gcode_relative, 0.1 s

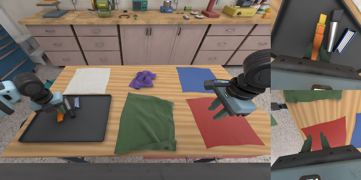R 367 -307 1003, 0 -1 -100, 100 -1 0, 29. L 433 386 882, 0 0 -100, 45 -89 0, 21. Base. Head 0 49. Camera 166 0 1362, 66 0 -75, 0 -100 0

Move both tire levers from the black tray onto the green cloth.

T2 G91 G1 X0.1 Y-0.4 Z7.2 A0.0 B0.0 C0.0 S0.0
